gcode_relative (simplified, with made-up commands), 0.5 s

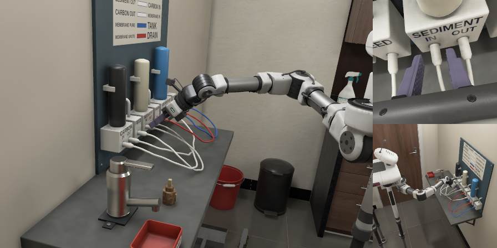R 868 -166 120, 74 -3 -68, -5 -100 -1, 33. Camera 569 839 466, 17 -93 -31, -98 -20 7

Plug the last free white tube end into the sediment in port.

G91 G1 X-82.9 Y-1.4 Z68.3 A-0.3 B0.3 C0.4 S60.4
